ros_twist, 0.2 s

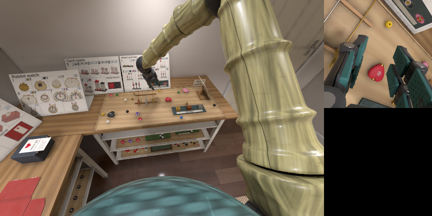R 878 -45 153, 39 -26 -88, 32 -86 40, 40. Base. Head -7 45. Camera 131 -9 653, 70 -9 -71, -12 -99 0

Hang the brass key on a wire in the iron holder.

twist: {linear: {x: 0.036, y: 0.046, z: -0.088}, angular: {x: 0.52, y: 0.71, z: -0.88}}
gripper: {position: 0.040}
cmd_vel: {linear: {x: 0.000, y: 0.000}, angular: {z: 0.00}}
head: {pan: 0.00, tilt: 0.00}
